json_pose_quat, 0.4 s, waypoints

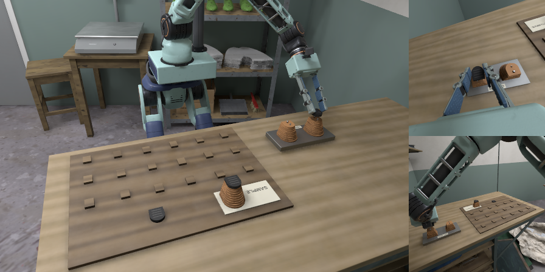R 578 339 938, 74 1 -67, 1 -100 -1, 34. Base. Camera 1287 -323 1407, -78 29 -56, 33 94 2
{"arm": {"position": [0.578, 0.339, 0.938], "rotation": [0.004, -0.914, -0.001, -0.406], "gripper": 0.034}, "base": [0.000, 0.000, 0.000]}

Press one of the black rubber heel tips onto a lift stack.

{"arm": {"position": [0.576, 0.348, 0.931], "rotation": [0.007, -0.915, -0.001, -0.403], "gripper": 0.029}}
